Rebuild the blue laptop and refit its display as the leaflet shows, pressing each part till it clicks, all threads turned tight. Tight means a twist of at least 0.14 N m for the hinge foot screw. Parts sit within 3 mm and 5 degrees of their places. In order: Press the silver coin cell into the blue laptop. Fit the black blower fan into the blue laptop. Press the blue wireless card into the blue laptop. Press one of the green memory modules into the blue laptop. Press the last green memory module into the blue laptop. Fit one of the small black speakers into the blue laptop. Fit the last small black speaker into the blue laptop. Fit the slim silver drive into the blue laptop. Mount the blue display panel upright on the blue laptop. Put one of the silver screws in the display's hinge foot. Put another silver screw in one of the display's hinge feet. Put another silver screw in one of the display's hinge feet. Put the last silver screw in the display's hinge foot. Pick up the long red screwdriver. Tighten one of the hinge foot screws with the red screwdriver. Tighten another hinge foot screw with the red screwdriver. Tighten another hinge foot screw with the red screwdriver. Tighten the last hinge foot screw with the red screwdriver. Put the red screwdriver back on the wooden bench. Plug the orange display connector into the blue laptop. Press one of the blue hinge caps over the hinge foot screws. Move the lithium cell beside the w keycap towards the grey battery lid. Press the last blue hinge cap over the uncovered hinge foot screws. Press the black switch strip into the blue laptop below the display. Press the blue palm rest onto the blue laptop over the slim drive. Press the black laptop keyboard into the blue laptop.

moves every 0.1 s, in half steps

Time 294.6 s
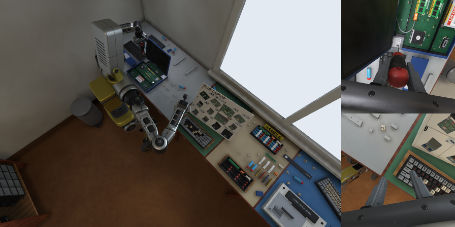C565 R508777377501597526600500496048e475715299 L423773536499600500418499443033e353725524

L498508499499616502500
L497508500499614502500e497494500
L497508500499614502500
L497508500500614500500
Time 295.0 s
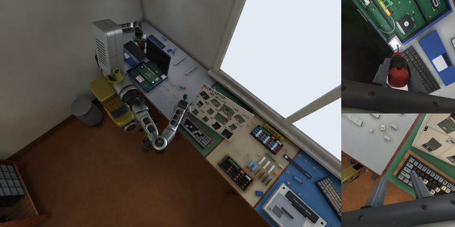C565 R508777377501597526600500496048e475715299 L423773536499600500401499513033e352724524

L497508500500614500500
L499508502500614500500
L499508502502614501500
L499508502502608501500
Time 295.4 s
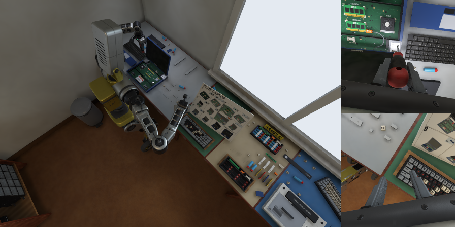C565 R508777377501597526600500496048e474715299 L422773536499600502451498587033e352724524

L499508502500570500500
hold
hold
hold
L500498500
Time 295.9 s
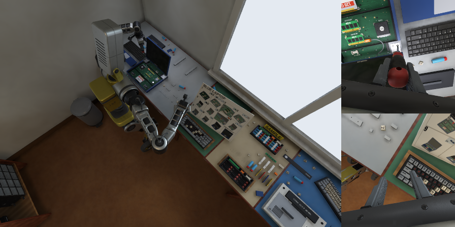C565 R508777377501597526600500496048e474715299 L422773536500600502470498595033e351725524

L500490500500494500500
L500488500500458500500e502488501
L501492498500418500500
L501498498500398500500
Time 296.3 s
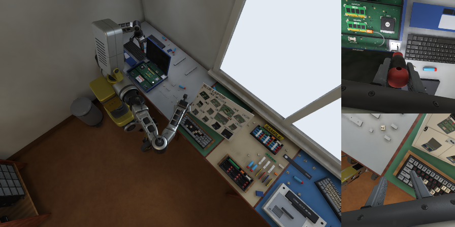C565 R508777377501597526600500496048e474715299 L422771536499600501435499576033e352723524

L500500500500394500500
L500500500500392500500
L502500501500394500500
L503500500500394500500
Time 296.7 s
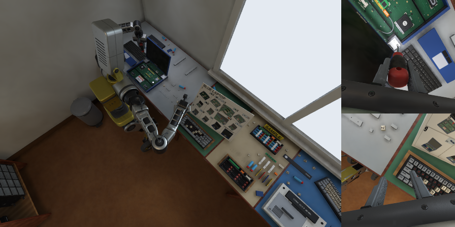C565 R508777377501597526600500496048e474715299 L423771536499600500400499508033e352724524

L501500498500394500500
L500500500500394500500e500498500
L502498501500394500500
L502500501500392500500
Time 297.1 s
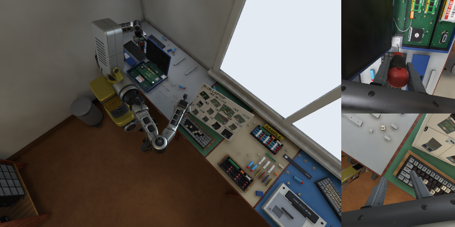C565 R508777377501597526600500496048e475715299 L423771536499600499418499443033e353724524

L500500500500394500500
L500500500500394500500
L500500500500394500500e497494500
L502500501500394500500
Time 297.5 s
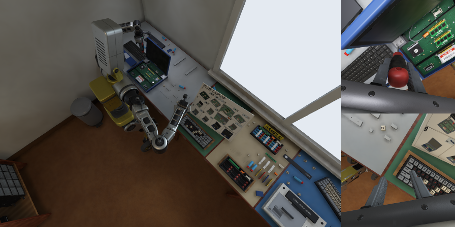C565 R508777377501597526600500496048e475715299 L423771536500600499492499400033e352724524

L502498501500392500500
L500500500500392500500
L499500502500394500500
L499498502500394500500
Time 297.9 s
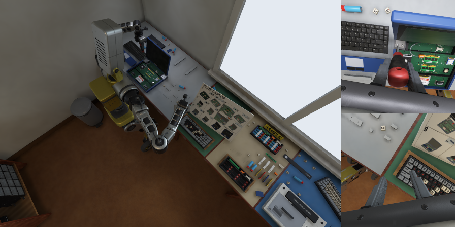C565 R508777377501597526600500496048e475715299 L423771536501600499565499424033e352724524

L499498502500394500500
L498500499500394500500e497492500
L498500499500394500500
L499500502500392500500
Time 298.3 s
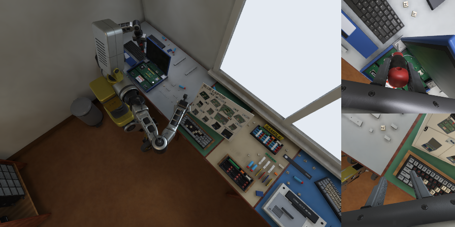C565 R508777377501597526600500496048e474716299 L423771536501600500598499482033e351724524

L499502502500400500500
L500510500500436500500
L500516500500484500500
L500514500500540500500
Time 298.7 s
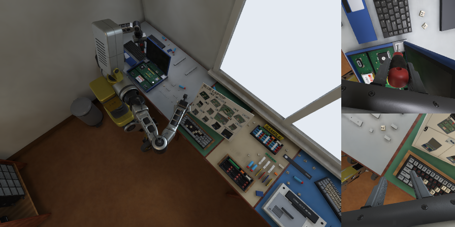C565 R508777377501597526600500496048e474715299 L423773536501600500597499525033e351725524

L501508498500584500507
L501508498500604500500
L501508498500608500500
L501508498497608500500
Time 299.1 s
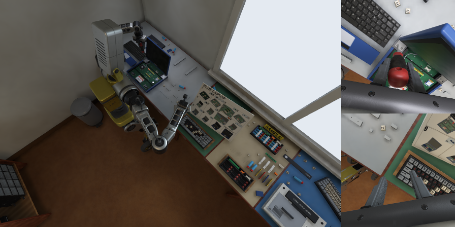C565 R508777377501597526600500496048e474715299 L423773536501600500593499462033e351725524

L501508498497608500500e500498500
L501508498497610500500e502492501
L500508497499610502500e500498500
L500506497499608502500e504502501
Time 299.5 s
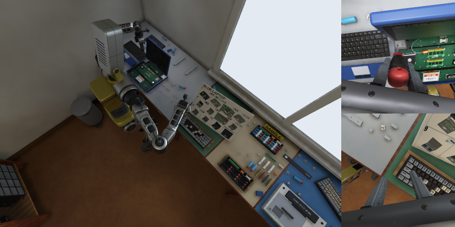C565 R508777377501597526600500496048e475715299 L423773536500600500529500404033e352724524

L500506497499608502500
L500506497497608500500
L498506499497610500500
L498506499499610502500
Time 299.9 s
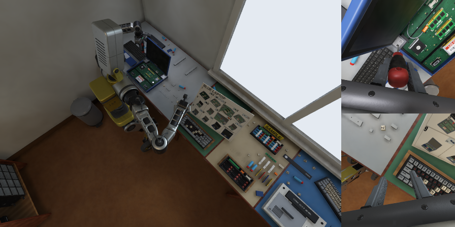C565 R508777377501597526600500496048e475715299 L423773536500600499462499408033e352725524

L500506497499608502500
L500506497499608502500
L497506498499610502500e500498500
L497506498499610502500
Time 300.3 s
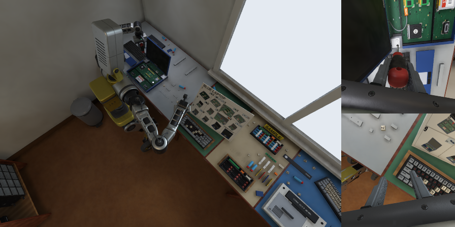C565 R508777377501597526600500496048e475715299 L423773536499600500404499471033e353725524

L497506500499608502500
L497506500499608502500
L497506500499608502500
L497506500499608502500e497492500
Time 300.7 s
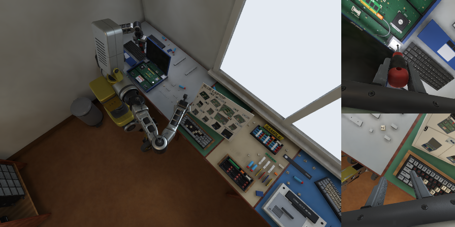C565 R508777377501597526600500496048e475715299 L423773536499600501407499538033e352725524

L497506500499608502500
L497506500500610500500
L497506500500602500500
L500506500499564502500
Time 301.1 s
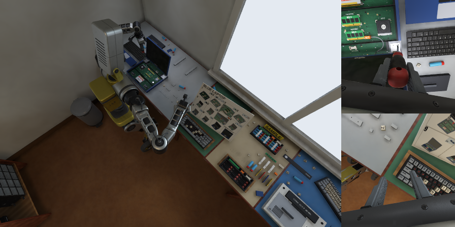C565 R508777377501597526600500496048e475715299 L422773536500600502465499594033e351724524

L500506500500526503500
hold
L497506500500502500500
hold
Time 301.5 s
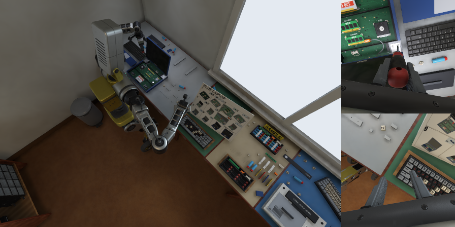C565 R508777377501597526600500496048e474715299 L422773536500600502470498595033e351724524

L500504500
L500496500
L500490500500492500500
L500488500500456500500
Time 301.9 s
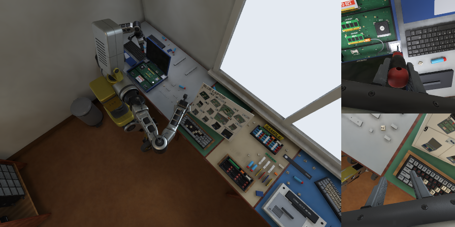C565 R508777377501597526600500496048e475715299 L422772536500600502465498593033e351724524

L501494498500418500500
L501498498500398500500
L500500500500394500500
L500500500500394500500e502494501
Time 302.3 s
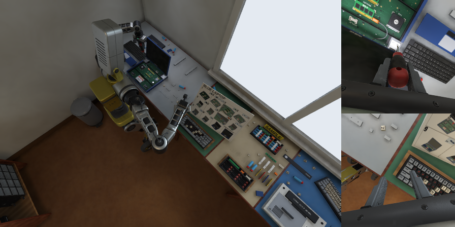C565 R508777377501597526600500496048e474715299 L422771536499600501411498545033e352724524

L501500498500394500500
L500498500500394500500
L500500500500394500500
L502500501500394500500
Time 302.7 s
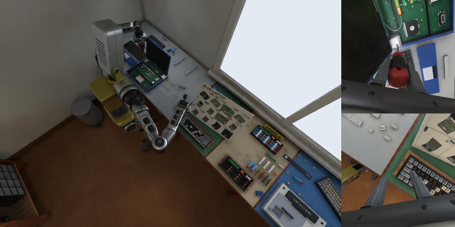C565 R508777377501597526600500496048e474716299 L423771536499600500405499469033e352724524

L503500500500394500500
L500500500500392500500
L500500500500392500500
L500500500500394500500e500496500
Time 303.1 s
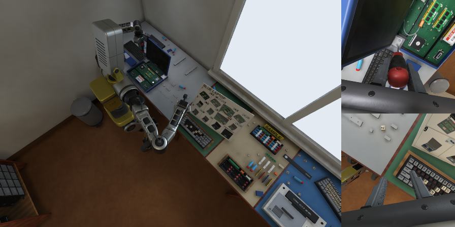C565 R508777377501597526600500496048e474716299 L423771536499600499446498416033e353725524

L502500501500394500500
L502498501500394500500
L499500502500394500500
L499500502500394500500
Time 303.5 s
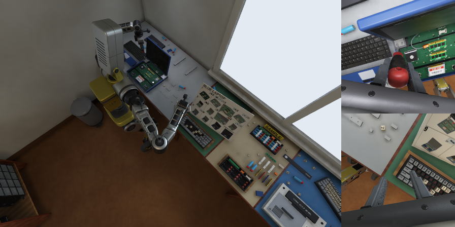C565 R508777377501597526600500496048e475715299 L423771536500600499531499405033e352724524

L500500500500394500500e496498499
L500498500500392500500
L500498500500392500500
L499500502500394500500
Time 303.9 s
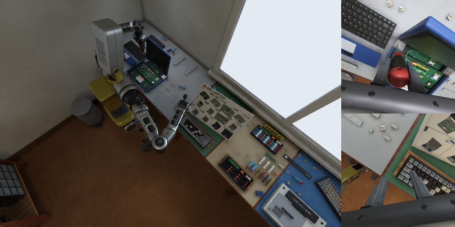C565 R508777377501597526600500496048e475715299 L423771536501600499584499446033e352724524

L497500500500394500500
L497500500500394500500e497492500
L500500500500400500500
L500508500500436500500
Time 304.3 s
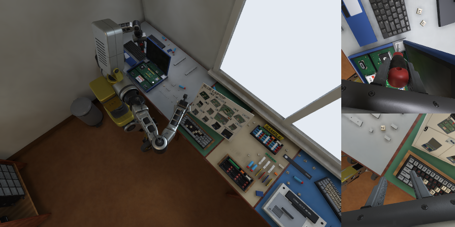C565 R508777377501597526600500496048e475715299 L423772536501600500597499526033e351724524

L500518500500484500500
L500514500500540500500
L501508498500584500500
L501508498500604500500
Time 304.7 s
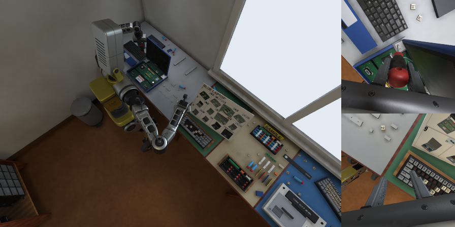C565 R508777377501597526600500496048e475715299 L422773536501600500600499500033e351724524

L501508498500608500500
L501508498497608500500
L503508500497608500500
L501508498497610500500e502494501
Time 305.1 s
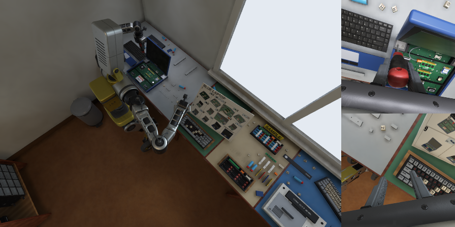C565 R508777377501597526600500496048e475715299 L423773536500600499564499423033e352725524

L500508497498610499500
L500508497498608499500
L500508497497608500500
L500508497499610502500
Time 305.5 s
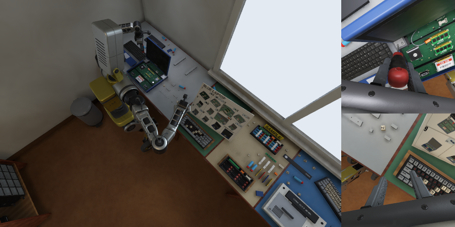C565 R508777377501597526600500496048e474715299 L423773536500600499491499400033e352724524

L500508497499610502500
L500508497499610502500
L498508499499608502500
L497508498499608502500
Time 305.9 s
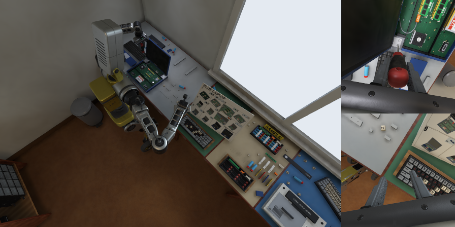C565 R508777377501597526600500496048e474715299 L423773536499600500423500436033e352725524

L497508498499608502500e500496500
L498508499498610503500e500496500
L498508499498610503500e497496500
L497508500499608502500
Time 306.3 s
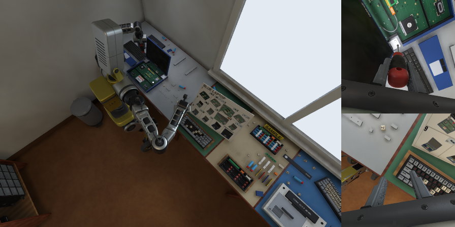C565 R508777377501597526600500496048e475715299 L423773536499600501400499510033e352724524

L497508500499608502500
L497508500499610502500
L497508500499610502500
L497508500499608502500
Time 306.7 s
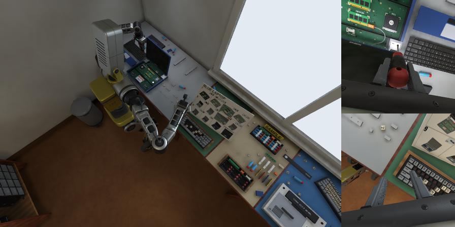C565 R508777377501597526600500496048e474716299 L422773536500600501436499577033e352724524

L497508500499602502500
L497506500500566500500
hold
hold
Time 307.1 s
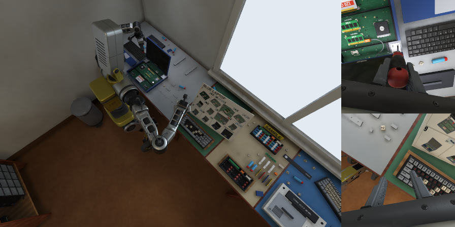C565 R508777377501597526600500496048e474716299 L422773536500600502470499595033e351724524

L500506500500502503500
hold
hold
L497498500
